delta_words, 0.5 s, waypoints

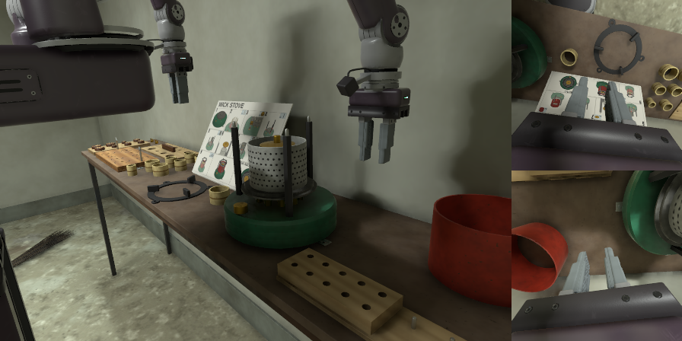R 218 158 599, -2 100 0, -71 -2 70, 27. L -220 52 950, 1 100 0, -61 0 79, 30. Base. Camera 352, -2 28 96, 100 6 0

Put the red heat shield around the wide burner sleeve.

R right 94 down 41 near 59 ccw 2 tipright 1 open 3 L right 1 near 1 tipaway 0 B500500500
